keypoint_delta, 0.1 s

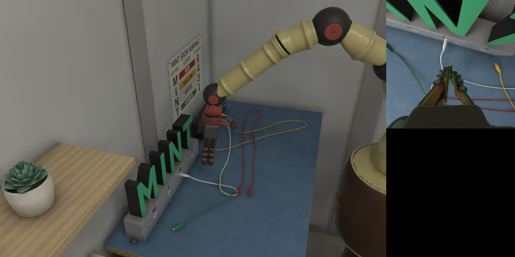R 21 801 1072, -11 99 1, 6 0 100, 10. Base. Camera 909, -2 52 85, 100 4 0

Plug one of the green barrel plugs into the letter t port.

R511517547499499514504499493 B500500500
